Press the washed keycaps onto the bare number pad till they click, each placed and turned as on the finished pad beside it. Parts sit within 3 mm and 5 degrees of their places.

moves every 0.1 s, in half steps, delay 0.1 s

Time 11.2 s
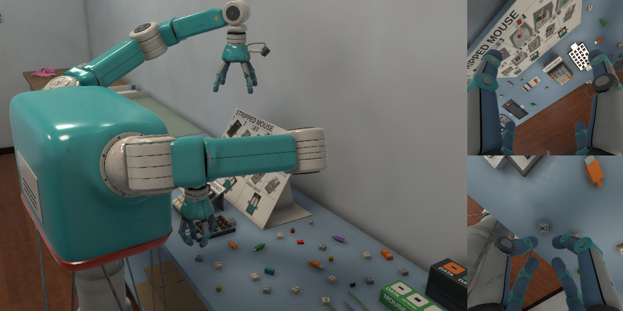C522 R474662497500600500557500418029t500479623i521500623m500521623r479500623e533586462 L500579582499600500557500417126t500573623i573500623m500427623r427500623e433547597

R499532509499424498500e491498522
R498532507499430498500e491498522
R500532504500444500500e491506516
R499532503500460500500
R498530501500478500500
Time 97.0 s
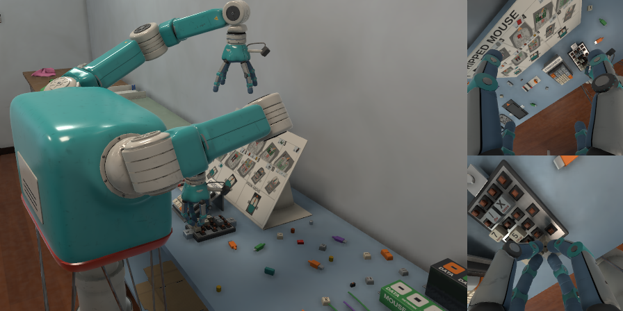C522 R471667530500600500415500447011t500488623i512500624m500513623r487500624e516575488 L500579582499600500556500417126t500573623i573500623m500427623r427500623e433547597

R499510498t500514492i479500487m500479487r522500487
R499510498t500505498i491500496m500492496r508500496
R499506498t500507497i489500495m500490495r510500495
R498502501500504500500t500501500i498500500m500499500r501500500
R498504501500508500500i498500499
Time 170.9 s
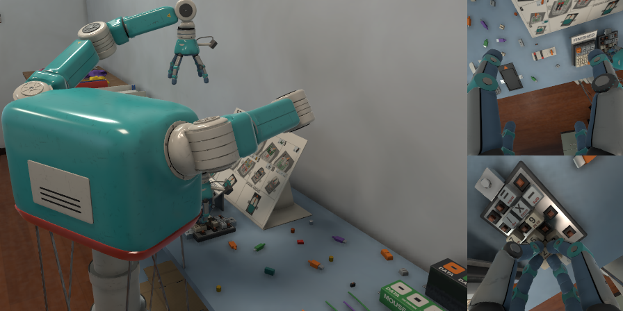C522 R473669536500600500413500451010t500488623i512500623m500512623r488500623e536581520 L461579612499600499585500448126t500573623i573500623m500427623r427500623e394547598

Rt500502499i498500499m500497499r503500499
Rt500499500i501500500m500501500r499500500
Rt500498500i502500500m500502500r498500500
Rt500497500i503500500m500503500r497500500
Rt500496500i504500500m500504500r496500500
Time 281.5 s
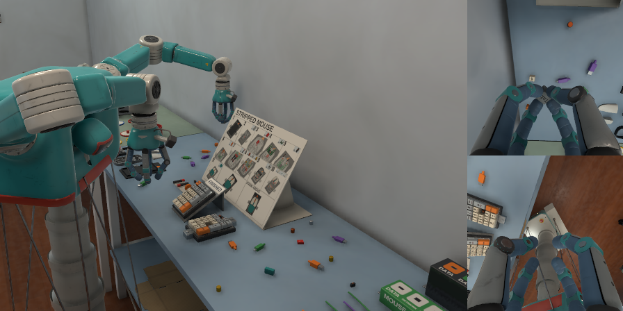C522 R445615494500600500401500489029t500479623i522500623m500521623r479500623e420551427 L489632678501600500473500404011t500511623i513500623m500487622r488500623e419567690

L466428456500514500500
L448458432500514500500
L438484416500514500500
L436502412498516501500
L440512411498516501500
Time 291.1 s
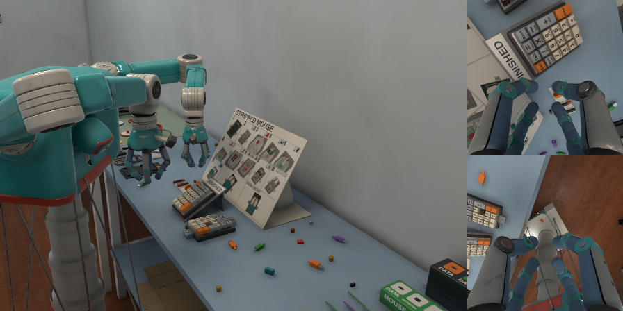C522 R445615494500600500401500489029t500479623i522500623m500521623r479500623e420551427 L466643586501600500431500428029t500521623i521500623m500478623r479500623e458578657

L461496599501486502500
L470496603500486500500
L484496607500484500500
L494496608501484502500
L496496606501486502500
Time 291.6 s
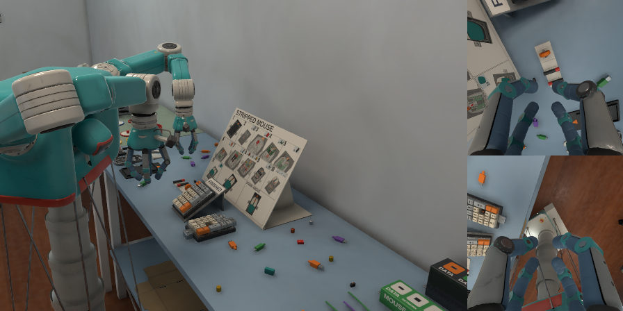C522 R445615494500600500401500489029t500479623i522500623m500521623r479500623e420551427 L457642614500600499442500419029t500521623i521500623m500478623r479500623e435571681

L498494605502486499500
L510494605502486499500
L524494603500486500500
L534494600500484500500
L542494598500484500500
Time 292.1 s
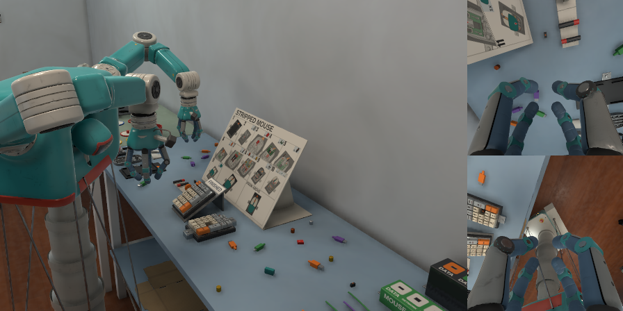C522 R445615494500600500401500489029t500479623i522500623m500521623r479500623e420551427 L459641643500600499454499411029t500521623i521500623m500478623r479500623e411563691

L545494597500486500500
L545498597502486499500
L544512593502484499500
L545528589500484500500
L543542583500486500500
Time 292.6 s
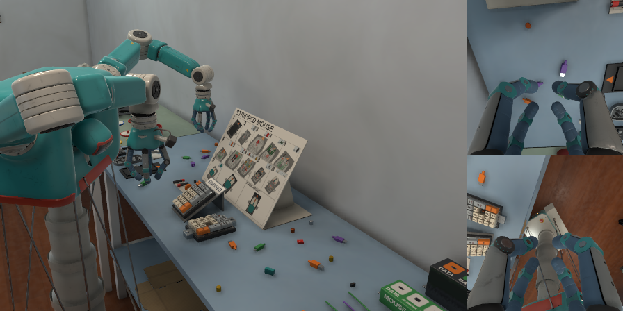C522 R445615494500600500401500489029t500479623i522500623m500521623r479500623e420551427 L472642670500600500467500405029t500521623i521500623m500478623r479500623e407562692

L541550582502486499500e538524495
L539554582502486499500
L540550578501486498500
L532544566501488498500
L523532549502490499500
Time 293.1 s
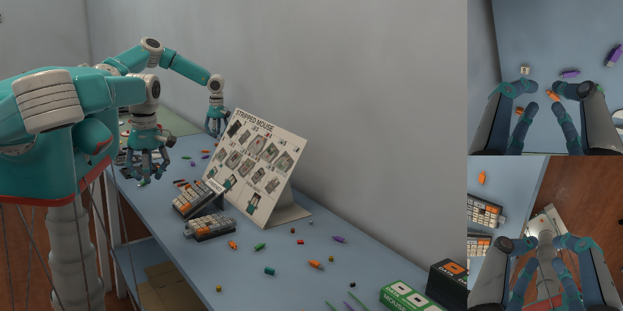C522 R445615494500600500401500489029t500479623i522500623m500521623r479500623e420551427 L483656693500600499481499402029t500521623i521500623m500478623r479500623e418571691

L512514526
L502502508
hold
hold
L503506497t500496500i495500500m500504500r504500500
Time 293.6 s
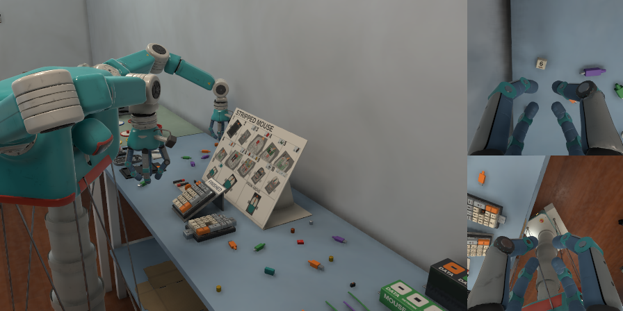C522 R445615494500600500401500489029t500479623i522500623m500521623r479500623e420551427 L486661699500600500485500401029t500521623i521500623m500478623r479500623e422575689

L508516493t500495500m500505500r505500500
L514530490t500495500i494500500m500505500r505500500
L517538487t500495500i494500500m500505500r505500500
L515538487t500495500i494500500m500505500r505500500
L512532490t500495500i494500500m500505500r505500500
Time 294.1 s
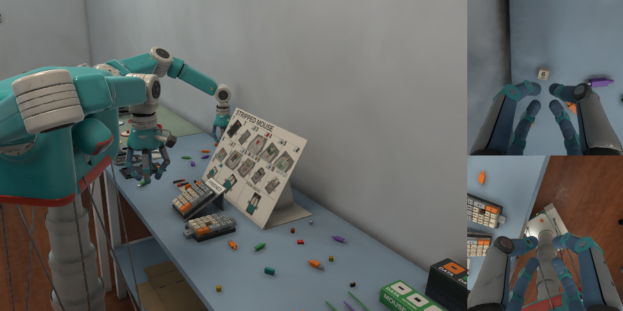C522 R445615494500600500401500489029t500479623i522500623m500521623r479500623e420551427 L489667697500600500485500401019t500516623i515500624m500483623r484500623e426579688

L507524494t500495500i495500499m500506500r505500500
L501516498t500499500i497500499m500502499r502500499
L500510500t500491495i485500492m500515492r515500492
L500508500t500499500i499500500m500502500r503500500
L498504501t500492496i488500493m500512494r512500494
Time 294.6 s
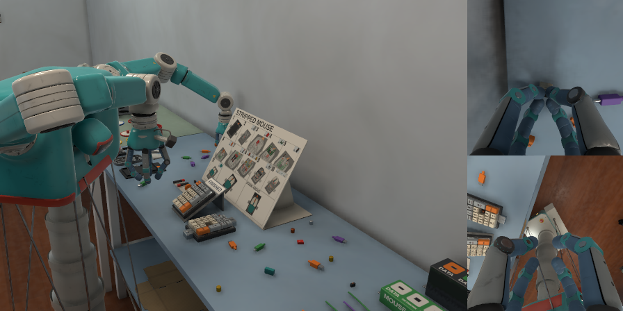C522 R445615494500600500401500489029t500479623i522500623m500521623r479500623e420551427 L491674696500600500485500401005t500509622i508500622m500491622r491500622e429584686

L496500499t500498500i497500499m500503499r502500499
L485500498t500492496i488500493m500513493r512500493
L476500497t500486491i480500486m500520486r519500486
L480494497r519500487
L492488500t500502502i503500502m500498502r497500502
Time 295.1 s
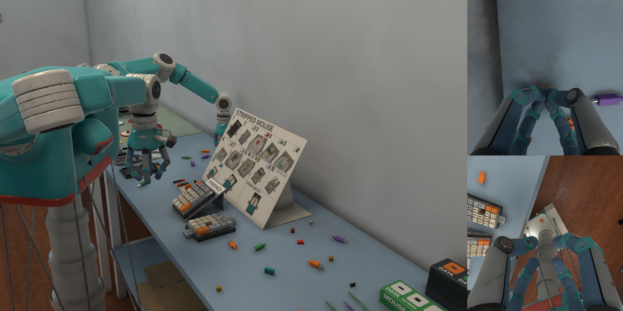C522 R445615494500600500401500489029t500479623i522500623m500521623r479500623e420551427 L489674695500600500485500401000t500507622i506500622m500493622r494500621e428583687

L498488501t500502502i503500502
hold
hold
hold
L500478500500502500500t500507499i508500499m500493499r493500500
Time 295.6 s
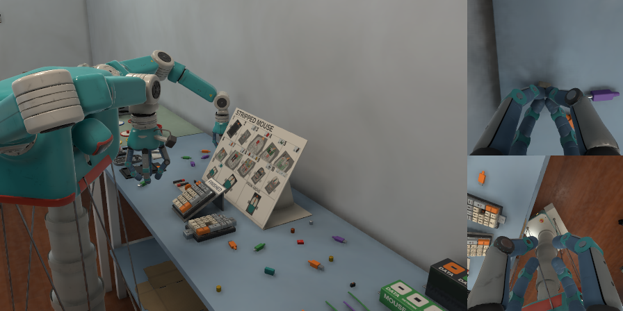C522 R445615494500600500401500489029t500479623i522500623m500521623r479500623e420551427 L488673695500600500485500401005t500509624i509500623m500491624r491500623e426582688

L500460500500508500500t500512499i513500500m500488499r488500500
L498458501500534500500
L500466500500560500500
L500470500500572500500
L500472500500574500500i501500500
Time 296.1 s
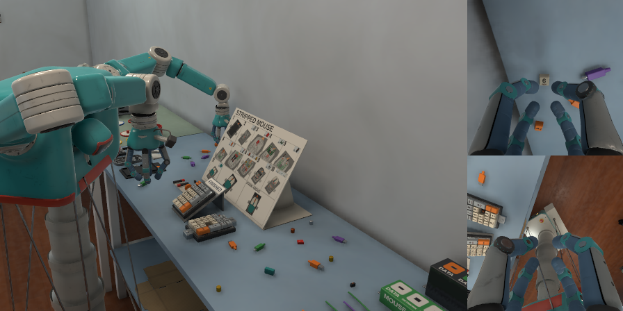C522 R445615494500600500401500489029t500479623i522500623m500521623r479500623e420551427 L488665695500600500454500411027t500521623i521500623m500480623r480500623e424578689

L499470502500574500500
L499472502500570500500
L500478500500558500500
L499482498500544500500
L500488500500524500500
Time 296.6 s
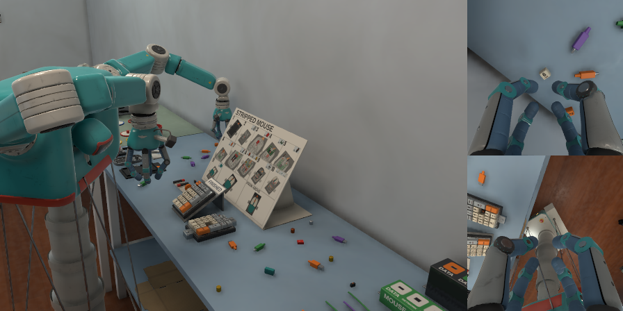C522 R445615494500600500401500489029t500479623i522500623m500521623r479500623e420551427 L489658696500600500411500455029t500521623i521500623m500479623r479500623e422576689

hold
hold
hold
L498524501e507504496
L498550501
L500566500
